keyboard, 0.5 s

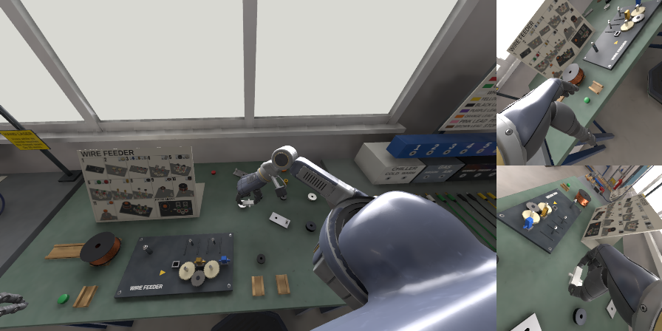R -1 539 366, -1 100 0, -100 -1 -7, 25, tips 15 19 124, 15 72 126, 7 45 63, -10 42 57, -22 41 51. L -566 514 4, 0 100 0, -34 0 -94, 96, tips 15 12 123, 21 -106 124, 4 -106 125, -13 -107 122, -28 -104 102. Base. Head -32 43. Camera 647, 0 69 73, 100 0 0

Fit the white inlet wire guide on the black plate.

R> d7 r7 s38 q19 x15
